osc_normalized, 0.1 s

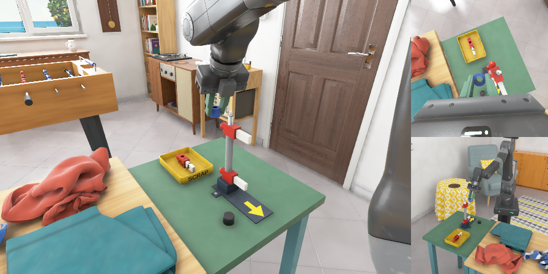R 504 -313 277, 32 -23 -92, -59 -81 -1, 25. Base. Camera 183 185 493, 52 -73 -44, -82 -58 -1

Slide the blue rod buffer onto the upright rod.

[-0.035, -0.077, 0.034, -0.007, 0.008, -0.030, 1.00, 0.000, 0.000, 0.000]
